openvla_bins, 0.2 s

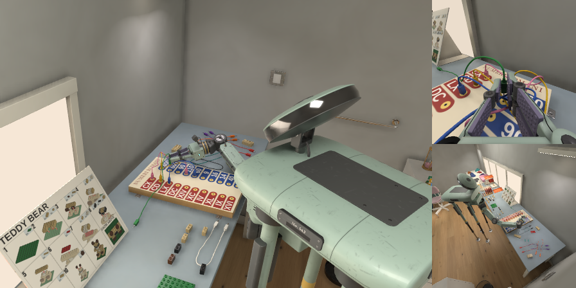R -206 70 1706, -94 31 -17, -31 -47 83, 11. Base. Camera 1749, 7 -88 -47

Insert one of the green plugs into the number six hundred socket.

127 134 131 128 128 128 1 128 128 128
